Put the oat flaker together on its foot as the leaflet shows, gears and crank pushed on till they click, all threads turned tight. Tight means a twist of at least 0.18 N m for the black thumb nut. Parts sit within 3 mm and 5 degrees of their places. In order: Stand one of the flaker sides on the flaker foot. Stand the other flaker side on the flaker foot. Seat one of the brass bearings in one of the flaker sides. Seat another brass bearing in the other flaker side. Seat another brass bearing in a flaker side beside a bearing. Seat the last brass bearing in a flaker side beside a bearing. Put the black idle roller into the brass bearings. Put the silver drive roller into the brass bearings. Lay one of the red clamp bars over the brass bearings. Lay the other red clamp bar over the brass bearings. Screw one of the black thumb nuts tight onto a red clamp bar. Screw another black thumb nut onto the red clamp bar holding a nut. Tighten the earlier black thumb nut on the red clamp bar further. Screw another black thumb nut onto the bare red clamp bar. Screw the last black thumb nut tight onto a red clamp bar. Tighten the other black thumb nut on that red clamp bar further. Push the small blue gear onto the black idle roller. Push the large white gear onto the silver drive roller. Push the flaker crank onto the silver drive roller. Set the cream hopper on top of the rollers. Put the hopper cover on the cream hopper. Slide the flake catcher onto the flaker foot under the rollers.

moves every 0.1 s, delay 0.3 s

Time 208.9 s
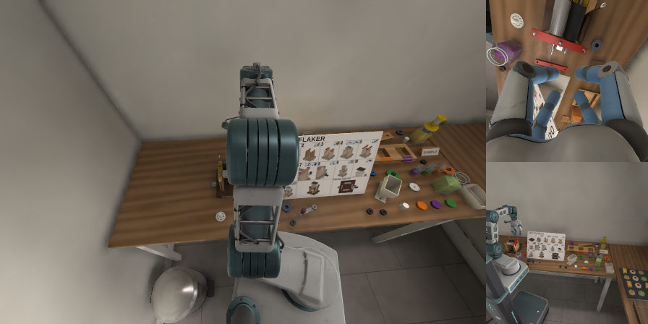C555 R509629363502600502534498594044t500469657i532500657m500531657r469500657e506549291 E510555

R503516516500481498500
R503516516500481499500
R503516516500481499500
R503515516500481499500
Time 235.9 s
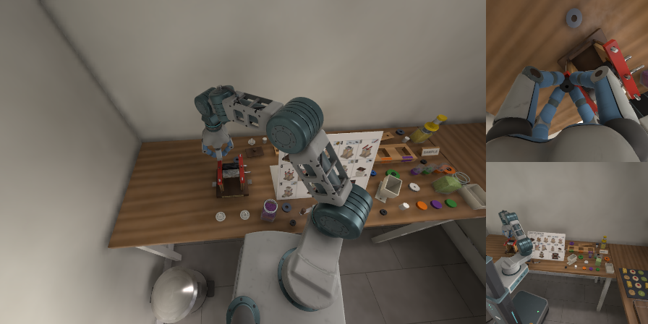C555 R473649366500600500521500402019t500481657i519500657m500518657r482500656e528566322 E510555

R500500500500489500500
R500500500500477500500
R500500500501472500500
R500500500501473500500
R501503500500483500500
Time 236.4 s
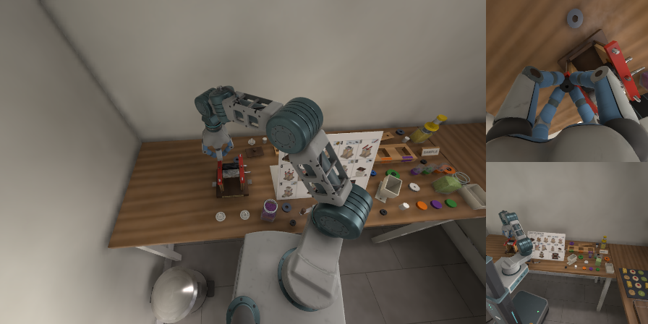C555 R473649367500600500527500404019t500481657i519500657m500518657r482500656e528566323 E510555

R500505500500497500500
R500504500500522500500
R500502500500544500500e500502500
R500502500500555500500
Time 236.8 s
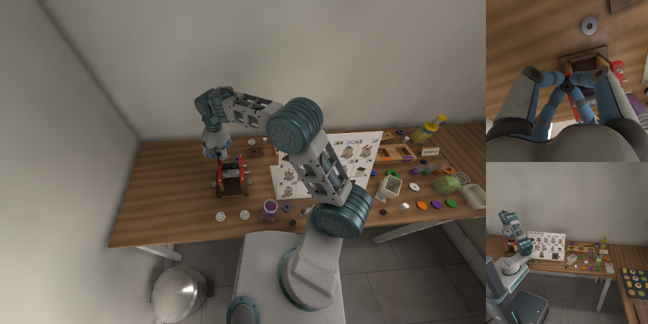C555 R474650367500600500559500419019t500481657i519500657m500518657r482500656e528566322 E510555

R500502500500557500500t500510495m500479488r519500489
R500502500500558500500
R500502500500558500500
R500502500499557500500e499503502
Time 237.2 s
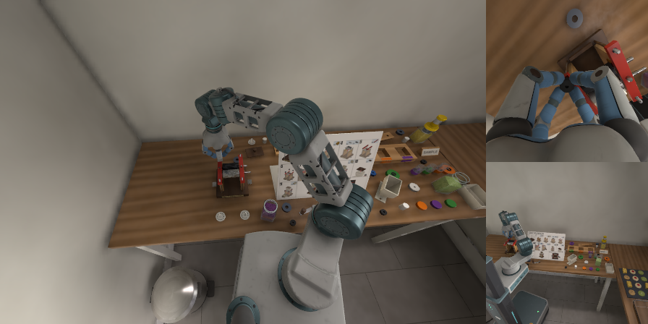C555 R473650367500600500511501401019t500481657i519500657m500518657r482500657e528567322 E510555

R501502500499557500500
R501502500500557500500
R500502500500558500500
R500502500500558500500
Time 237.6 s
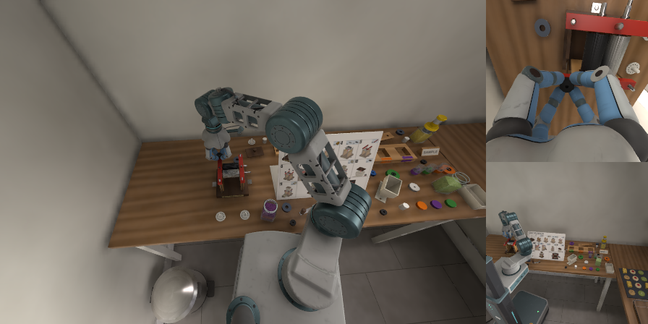C555 R473650367500600500434500425019t500480657i519500657m500518656r482500656e527566323 E510555

R501502499500557500500e501502499
R501502499499557500500
R500502499499557501500
R500502499499557500500
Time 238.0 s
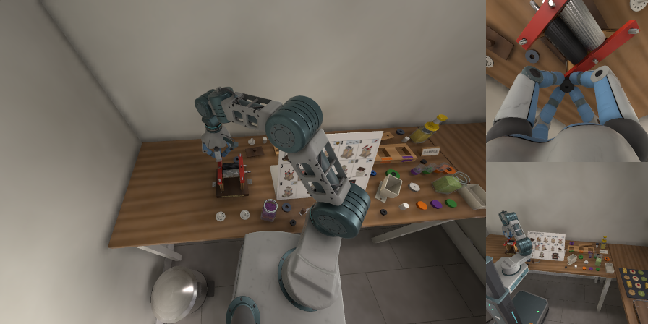C555 R473650367500600501400500498019t500480657i519500656m500518656r482500656e527565322 E510555

R500502499500557500500
R500502499500557500500
R500502499500558500500
R500502499499558500500e501502500
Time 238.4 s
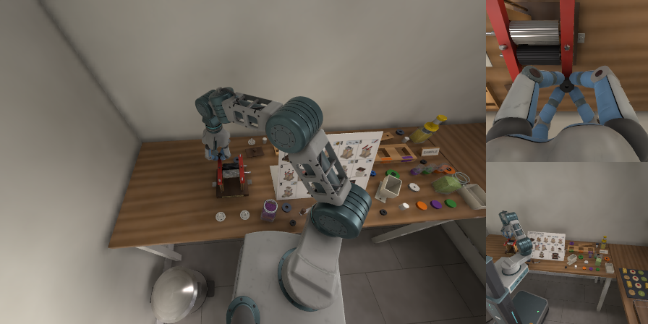C555 R473651367500600500430500572019t500481657i519500656m500518657r482500656e527566323 E510555

R500502499499557500500
R500501499500557500500
R499502499500557500500
R499502499500557501500
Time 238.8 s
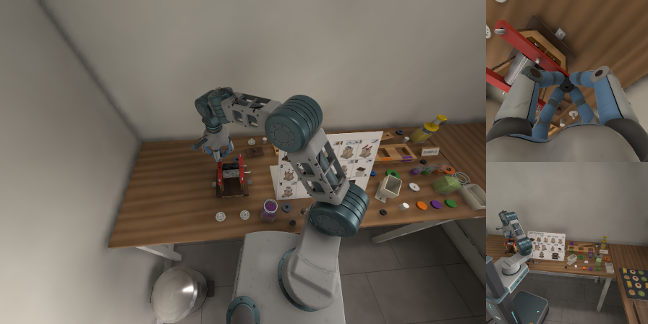C555 R474651367500600500507500600019t500481657i519500656m500518657r482500656e527565323 E510555

R499501500500557501500
R499501500500557500500e501502499
R499501500500557500500
R499501500500557500500
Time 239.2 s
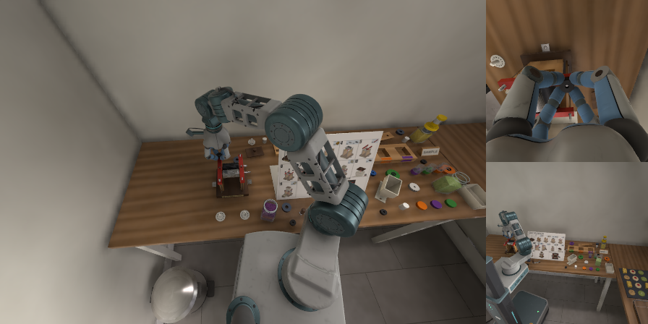C555 R474651367500600500578500563019t500481657i519500656m500518657r482500656e527564323 E510555

R499501500500553500500
R500501500500534501500
hold
R500501500500502500500
